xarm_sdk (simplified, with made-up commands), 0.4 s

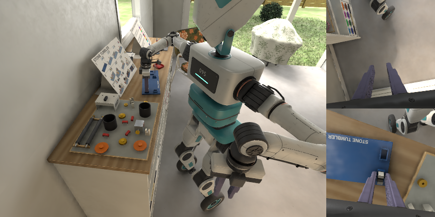R 270 -410 42, 1 0 -100, 38 93 0, 23. L 339 430 177, 0 0 -100, -82 57 0, 32. Base. Camera 643 587 750, -35 -68 -64, -90 44 2
right.set_servo_cartesian([270.1, -409.8, 41.9, -180.0, 0.6, 157.8])
right.set_gripper_position(154)
left.set_servo_cartesian([339.1, 430.0, 177.0, 179.9, 0.0, -125.1])
left.set_gripper_position(215)
base.move(0.0, 0.0, 0.0)

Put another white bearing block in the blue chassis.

right.set_servo_cartesian([270.6, -409.8, 60.9, -180.0, 0.7, 157.7])
left.set_servo_cartesian([339.1, 429.8, 177.3, 179.9, 0.0, -125.1])
base.move(-0.1, 0.0, 0.0)
